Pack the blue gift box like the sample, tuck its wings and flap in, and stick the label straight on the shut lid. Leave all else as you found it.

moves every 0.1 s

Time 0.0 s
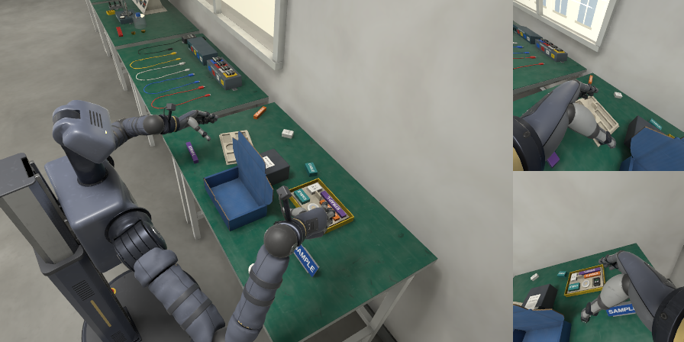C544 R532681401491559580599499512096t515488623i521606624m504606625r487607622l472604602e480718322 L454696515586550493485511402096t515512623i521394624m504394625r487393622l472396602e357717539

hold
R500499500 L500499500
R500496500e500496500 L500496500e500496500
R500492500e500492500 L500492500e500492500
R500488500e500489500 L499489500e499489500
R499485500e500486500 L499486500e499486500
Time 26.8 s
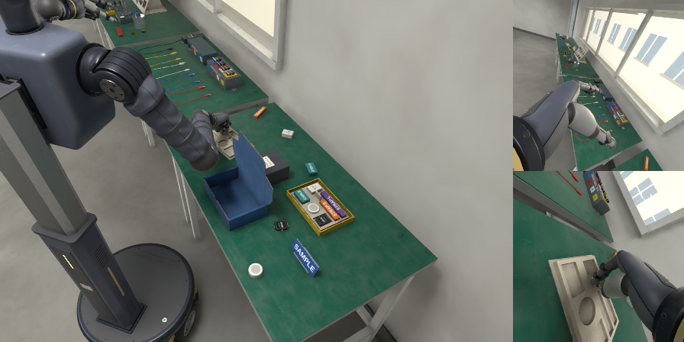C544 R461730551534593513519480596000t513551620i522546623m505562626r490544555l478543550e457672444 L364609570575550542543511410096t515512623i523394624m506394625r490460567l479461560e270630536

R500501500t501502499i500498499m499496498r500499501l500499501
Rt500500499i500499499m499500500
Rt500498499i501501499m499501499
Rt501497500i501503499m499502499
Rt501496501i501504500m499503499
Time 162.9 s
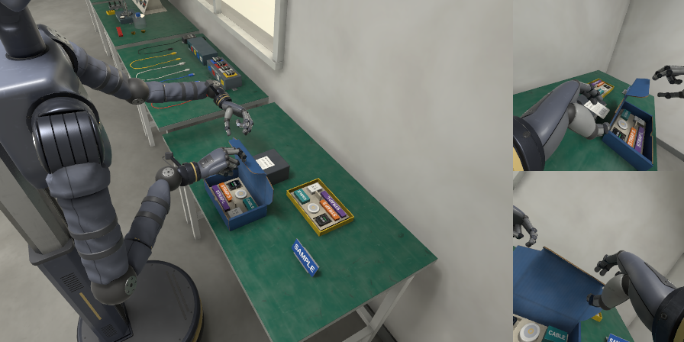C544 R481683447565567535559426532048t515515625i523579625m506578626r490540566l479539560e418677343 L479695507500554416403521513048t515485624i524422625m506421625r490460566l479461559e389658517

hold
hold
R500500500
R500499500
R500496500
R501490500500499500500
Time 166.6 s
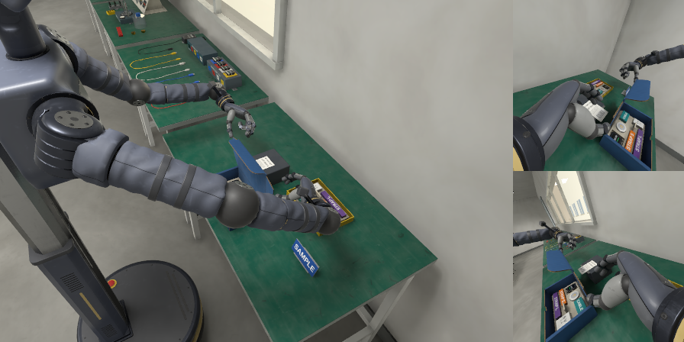C544 R519695433430554547543480588048t515515625i523579625m506578626r490540566l479539560e487631362 L482695503499553415403520513048t515485624i524422625m506421625r490460566l479461559e390659515

R498499502 L500500498
R497500504 L501501496
R497500506 L503501493
R496500507 L504500492
R496499507 L503500492
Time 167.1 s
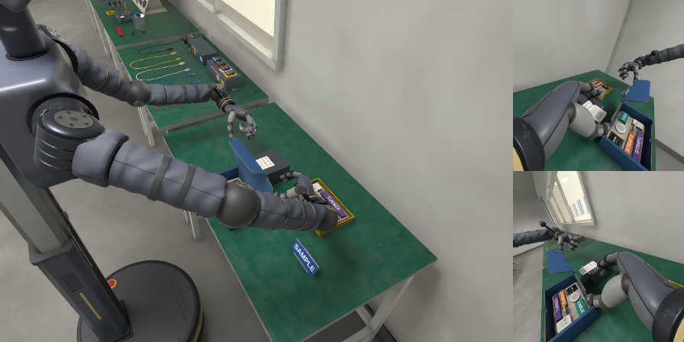C544 R518695435430554547543480588048t515515625i523579625m506578626r490540566l479539560e487631362 L483695501499553415403520513048t515485624i524422625m506421625r490460566l479461559e391659514

R496499505 L501500494500500499500
R494499501502500497500 L497499494501500497500
R490499498503500494500 L493498493503500494500
R487500496504500493500t501502500 L490499492504500493500t501498500
R486499495504500493500t501503500 L489499491504500493500
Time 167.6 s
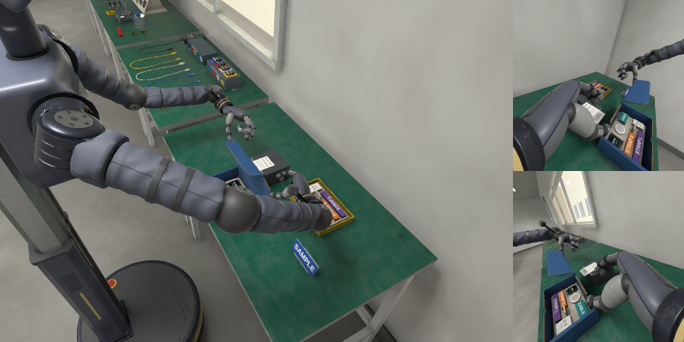C544 R514695436433557548541474587051t514513625i523579625m506578626r490540566l479539560e487629356 L481695498503557418404526514050t514487624i524422625m506421625r490460566l479461559e385663513

R487500496503500495500t502504500 L489500492502500494500t501497500
R489501498502500497500 L491502493t502496500
R489503499t502504500 L493503493500500498500t502495500
R488503499t503505500 L494502492
R487502500 L494502490t503495500
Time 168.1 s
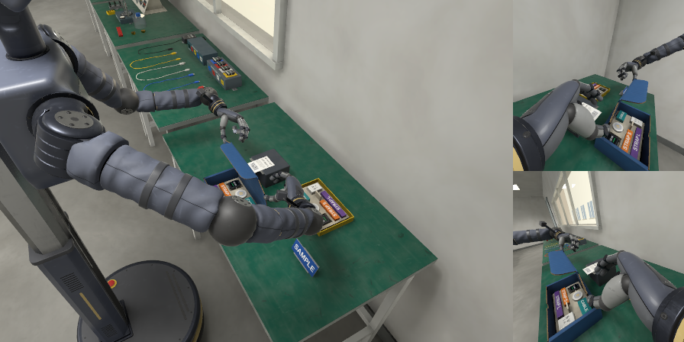C544 R509695434436559550540469587051t514513624i523579625m506578626r490540566l479539560e486628348 L476696495506559419406531515050t514487624i524422625m506421625r490460566l479461559e379666512

R487502501t503506500e499497495 L494502489t503494500
R487502503 L494502488
R489503503 L495502490t501497500
R492502500t499499500 L496502493t499502500e492502501
R494501500t499497500 L497501495e495501502
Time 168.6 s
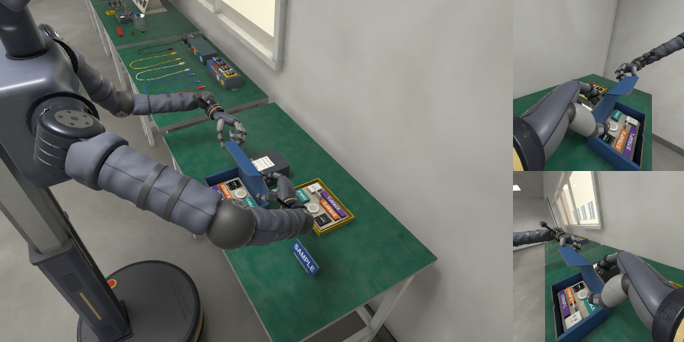C544 R504696434436558550540469586045t516518624i523579625m506578626r490540566l479539560e485627346 L474696490506558419406531515045t516482624i524422625m506421625r490460566l479461559e374668511

hold
hold
hold
R501500499t500505500i500495500m500495500 L500499501t500495500m500505500
R502500499 L500500503500500501500
R505500497499500501500i500495500m500495500 L501500507499500502500m500505500
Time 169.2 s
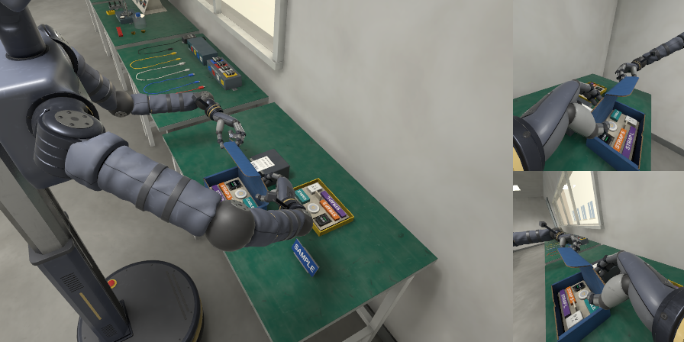C544 R503696434436558550540469586042t515519624i523576625m506575626r490540566l479539560e485627346 L473697490506558419406531515042t515481624i524422625m506425625r490460566l479461559e374668511

R509501495499500502500t500504500i500501500m500494500 L501501511499500502500t500496500m500505500
R512502493498500503500t499504500m500495500 L502501514499500502500m500505500
R513502492498500503500t499504500m500494500 L502502516499500503500t500497500m500505500
R514501492498500503500t500504500m500494500 L502501516498500504500t499497500m500505500
R513502492498500503500t500504500m500494500 L502501516498500504500t499496500m500505500
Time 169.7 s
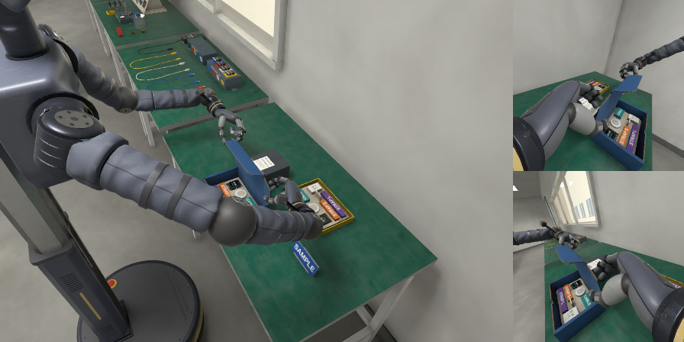C544 R509697430434557549541474587032t515524625i523577625m506566626r490540566l479539560e486628349 L474697497503556417405526514034t515476624i524422625m506432625r490460566l479461559e378665514

R512502493499500503500t500505500m500494500 L502501515499500503500m500505500
R510501495499500503500t500505500m500494500 L501501512499500502500t500496500m500505500
R507501496t500505500m500494500 L501500508t500496500m500505500
R504500498t500504500m500495500 L500500504500500501500t500496500m500505500
Rt500504500 L500500502t500496500m500505500
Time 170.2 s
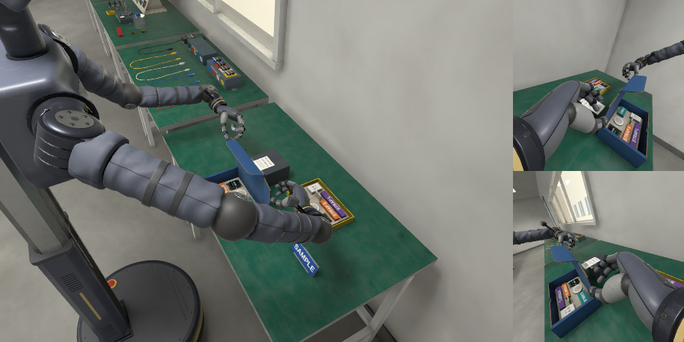C544 R514698428431555548542477588021t515531625i523577625m506557626r490540566l479539560e486630353 L475697503501555416404523514024t515470624i524422625m506440625r490460566l479461559e382662516

Rt500504500 Lt500497500
Rt500504500 Lt500497500
Rt500501500i500499500 Lt500496500m500501500
Rt500504499i500497500m500498499r500500499l500500499
Rt500502500m500500499r499500500l500501500 Lt500496500
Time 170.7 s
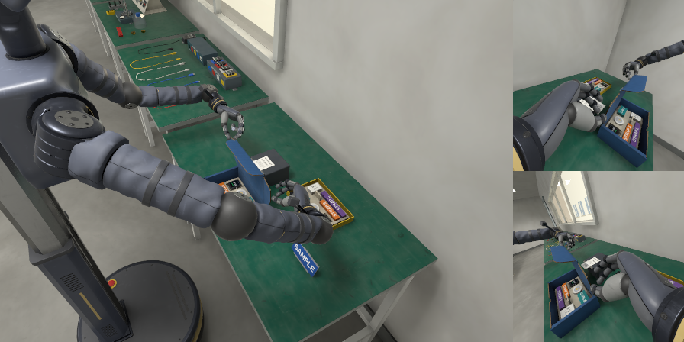C544 R514698428431555548542477588015t515536624i523576625m506556626r490540566l479539559e486630353 L475698503501555416404523514017t515465624i524422625m506444625r490460566l479461559e382662516

Ri500495500r500500501l500500501 Lt500497499i500503500m500502499
Ri500495500m500501500r500500501l500500501 Lt502483494i499510499m499509496r500500498l500500499
Ri500495500 Lt500499500i500505500m500499500r500500501l500500501
Ri500495500 Li500504500m500497501r500500501
Ri500495500 Li500503501
